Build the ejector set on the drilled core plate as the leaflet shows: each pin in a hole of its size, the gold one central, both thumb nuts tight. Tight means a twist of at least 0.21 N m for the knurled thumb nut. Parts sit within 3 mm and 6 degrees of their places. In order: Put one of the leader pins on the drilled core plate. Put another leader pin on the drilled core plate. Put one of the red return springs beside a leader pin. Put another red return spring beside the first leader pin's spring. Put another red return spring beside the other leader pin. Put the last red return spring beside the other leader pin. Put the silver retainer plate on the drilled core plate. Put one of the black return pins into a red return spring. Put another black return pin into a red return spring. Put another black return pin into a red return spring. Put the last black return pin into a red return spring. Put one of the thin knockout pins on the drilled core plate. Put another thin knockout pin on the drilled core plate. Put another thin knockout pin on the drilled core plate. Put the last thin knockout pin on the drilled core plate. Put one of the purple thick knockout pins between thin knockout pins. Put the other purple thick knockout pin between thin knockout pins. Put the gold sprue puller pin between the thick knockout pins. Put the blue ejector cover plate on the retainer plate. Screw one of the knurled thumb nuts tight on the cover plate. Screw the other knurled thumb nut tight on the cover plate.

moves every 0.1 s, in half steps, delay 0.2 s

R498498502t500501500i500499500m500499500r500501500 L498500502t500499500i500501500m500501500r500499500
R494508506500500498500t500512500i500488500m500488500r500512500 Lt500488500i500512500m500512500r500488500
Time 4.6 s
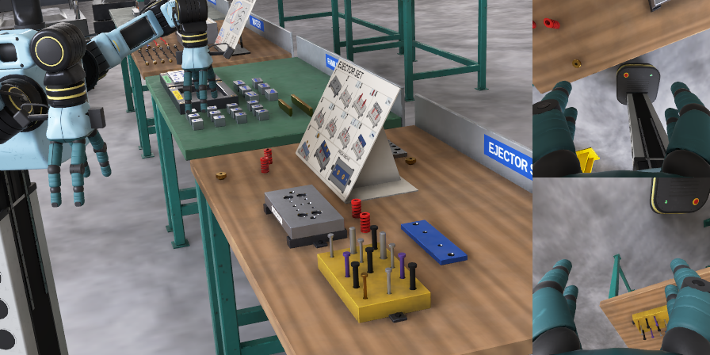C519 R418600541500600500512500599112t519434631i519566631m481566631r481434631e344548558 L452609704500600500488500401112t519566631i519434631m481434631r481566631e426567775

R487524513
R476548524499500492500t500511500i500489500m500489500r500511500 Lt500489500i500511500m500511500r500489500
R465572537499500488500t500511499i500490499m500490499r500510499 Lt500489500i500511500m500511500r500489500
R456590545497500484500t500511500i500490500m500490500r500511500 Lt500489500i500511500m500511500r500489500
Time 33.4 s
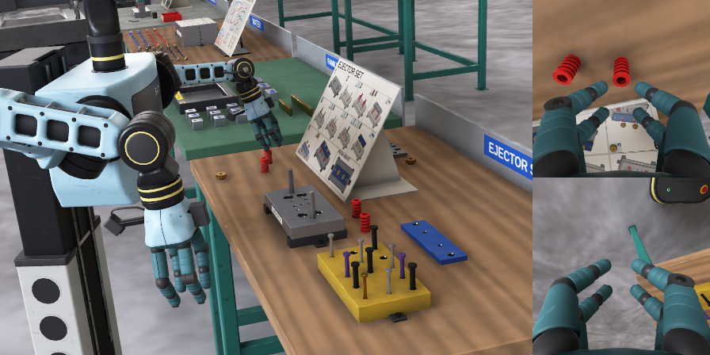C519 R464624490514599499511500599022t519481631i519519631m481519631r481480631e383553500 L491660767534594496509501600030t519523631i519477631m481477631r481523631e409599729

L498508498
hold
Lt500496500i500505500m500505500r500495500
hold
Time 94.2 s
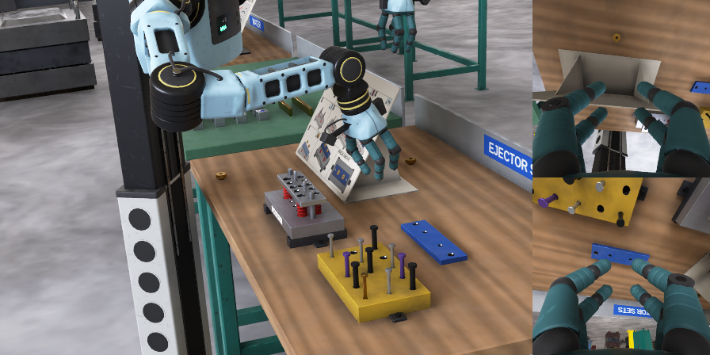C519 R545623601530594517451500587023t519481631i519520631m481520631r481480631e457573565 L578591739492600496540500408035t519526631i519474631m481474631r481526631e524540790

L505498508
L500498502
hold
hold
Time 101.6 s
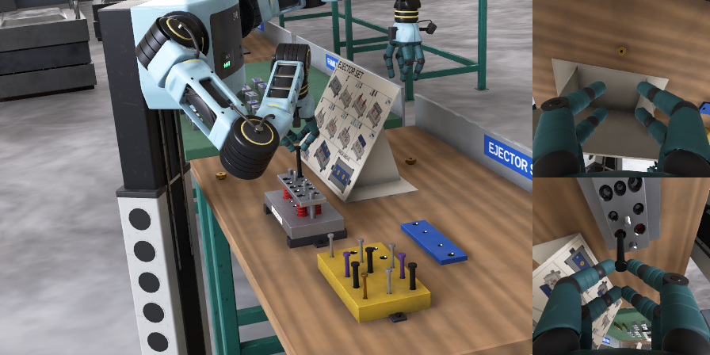C519 R508631673499594535400499501010t519487630i519513631m481506628r481494628e484605586 L580612742492600497542500409035t519526631i519474631m481474631r481526631e524559790

R496506500
R498508498
R498512498
R498514498
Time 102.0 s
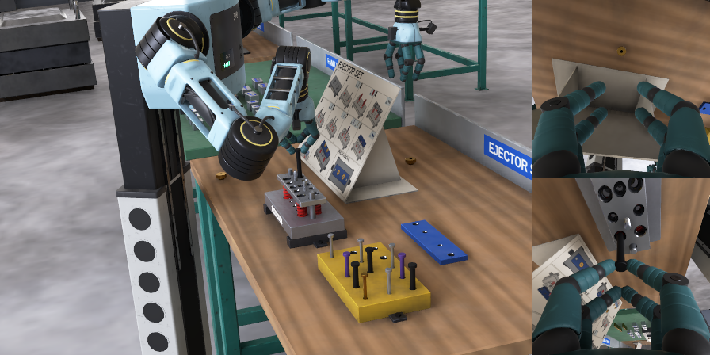C519 R508632674499594535400499501010t519487630i519513631m481506628r481494628e483605586 L580612742492600497542500409035t519526631i519474631m481474631r481526631e524559790

R498514498
R498514498
R498514498
R498514500
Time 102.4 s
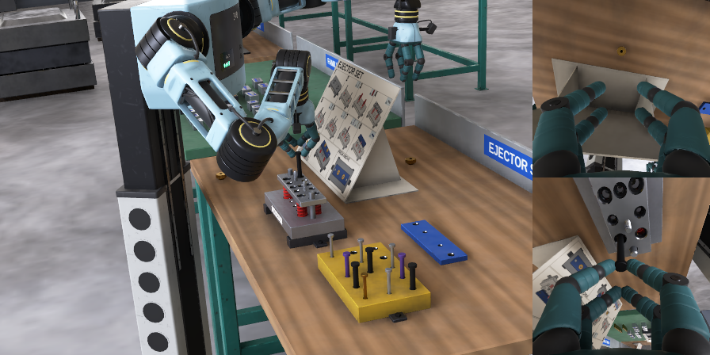C519 R508634674499594535400499501010t519487630i519513631m481506628r481494628e482606586 L580612742492600497542500409035t519526631i519474631m481474631r481526631e524559790

R498514500
R498514498
R498514498
R498512498
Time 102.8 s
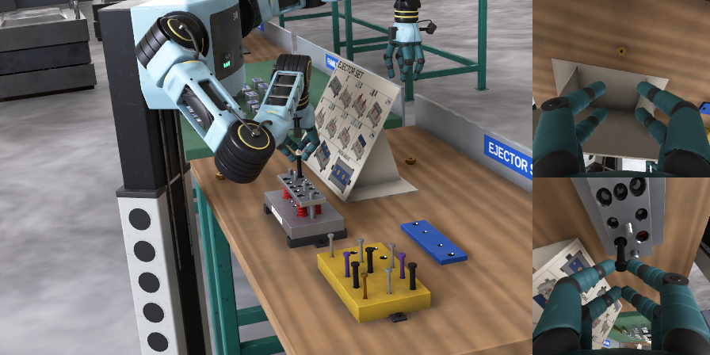C519 R508637674499594535400499501010t519487630i519513631m481506628r481494628e481606586 L580612742492600497542500409035t519526631i519474631m481474631r481526631e524559790

R498512500
R496514500
R496514498
R498514498
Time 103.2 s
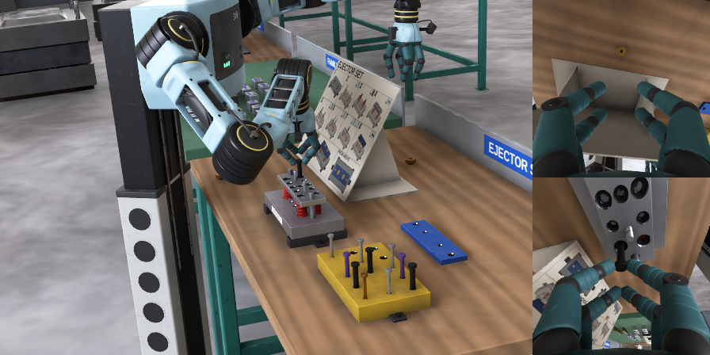C519 R508639674499594535400499501010t519487630i519513631m481506628r481494628e480607586 L580612742492600497542500409035t519526631i519474631m481474631r481526631e524559790

R498514498
R498514498
R498512500
R498508500
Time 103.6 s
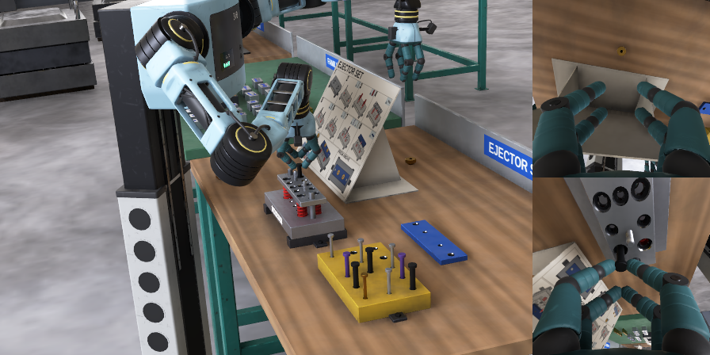C519 R508642674499594535400499501010t519487630i519513631m481506628r481494628e479608586 L580612742492600497542500409035t519526631i519474631m481474631r481526631e524559790

R498506500
R498506498
R498506498
R498508498
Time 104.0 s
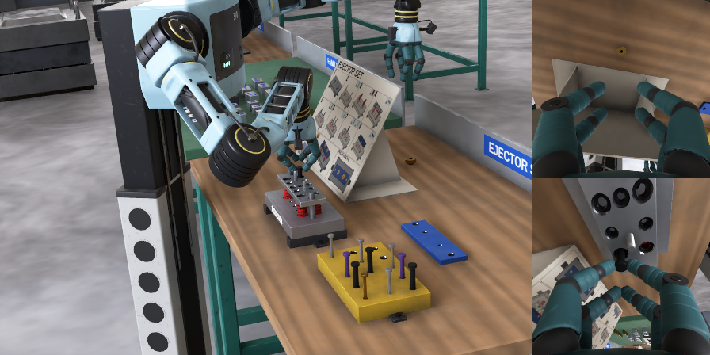C519 R508643674499594535400499501010t519487630i519513631m481506628r481494628e479608586 L580612742492600497542500409035t519526631i519474631m481474631r481526631e524559790

R498508498
hold
hold
hold
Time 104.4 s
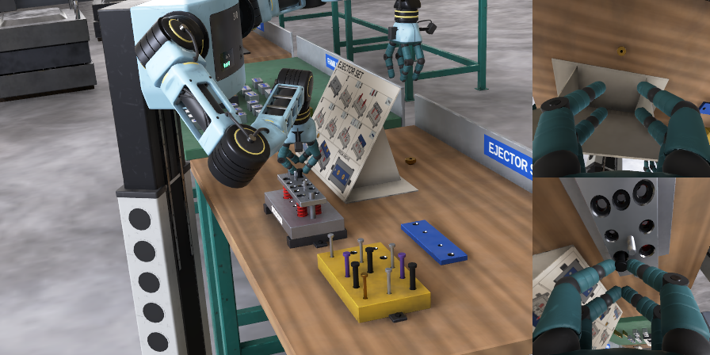C519 R508645674499594535400499501010t519487630i519513631m481506628r481494628e479608586 L580612742492600497542500409035t519526631i519474631m481474631r481526631e524559790

hold
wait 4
Rt500504499i500492497m500496499r500504499
R496500498t500499500i500499500m500501500r500501500
Rt500498500i500502500m500502500r500498500
